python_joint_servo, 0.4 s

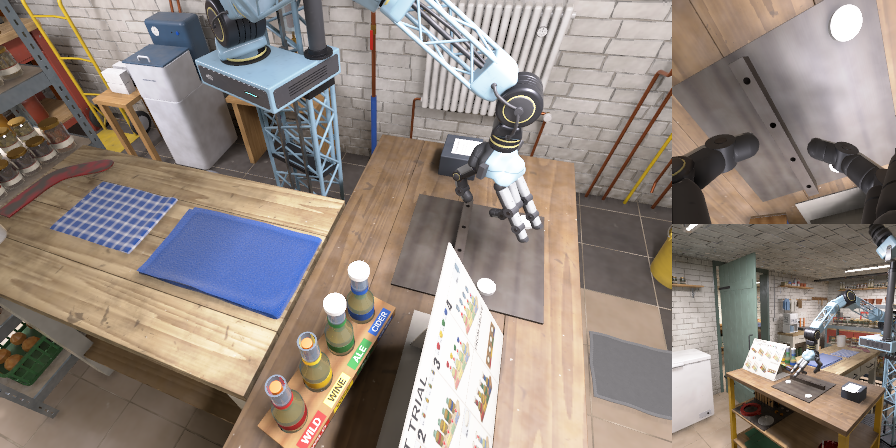R joints -77 60 25 71 -31 57 28, 64 827 112, 8 -2 -100, 15 99 -1, 50, tips 0 -38 162, 30 125 157, 0 35 162, -30 125 157. Torso joints 648. Base. Camera 743 1008 776, -47 -48 -74, -65 76 -8
arm.servo_j([-1.352, 1.050, 0.440, 1.234, -0.548, 1.003, 0.493])
arm.gripper.move(0.050)
arm.move_thumb(0.000, -0.038, 0.162)
arm.move_index(0.030, 0.125, 0.157)
arm.move_middle(0.000, 0.035, 0.162)
arm.move_ring(-0.030, 0.125, 0.157)
torso.move(0.648)
base.move(0.000, 0.000, 0.000)

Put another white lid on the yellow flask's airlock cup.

arm.servo_j([-1.498, 1.220, 0.438, 0.938, -0.582, 1.113, 0.407])
arm.gripper.move(0.051)
arm.move_thumb(0.000, -0.038, 0.160)
arm.move_index(0.030, 0.124, 0.156)
arm.move_middle(0.000, 0.036, 0.162)
arm.move_ring(-0.030, 0.125, 0.156)
